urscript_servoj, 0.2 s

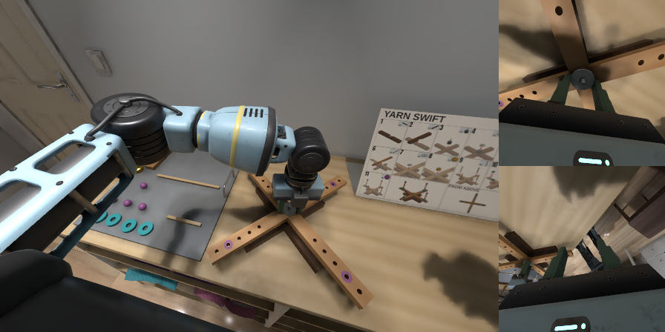R joints 119 76 -72 106 116 -112 -96, 389 -393 229, -22 24 -94, -72 -70 -1, 56. L joints 123 8 -100 90 95 -81 95, 475 -27 85, 1 0 -100, 24 -97 0, 41. Torso joints 400. Base. Head 14 43. Camera 197 20 490, 71 17 -68, 24 -97 0
servoj([2.0771, 1.3261, -1.2592, 1.8522, 2.0298, -1.9461, -1.6738]) # right
rq_move(125) # right
servoj([2.1450, 0.1349, -1.7469, 1.5676, 1.6615, -1.4116, 1.6578]) # left
rq_move(161) # left
set_torso([0.400])
set_base([0.000, 0.000, 0.0000])
set_head([0.2403, 0.7484])

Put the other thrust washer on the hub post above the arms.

servoj([2.1436, 0.1348, -1.7479, 1.5676, 1.6598, -1.4101, 1.6581]) # left
rq_move(133) # left
set_head([0.2375, 0.7462])
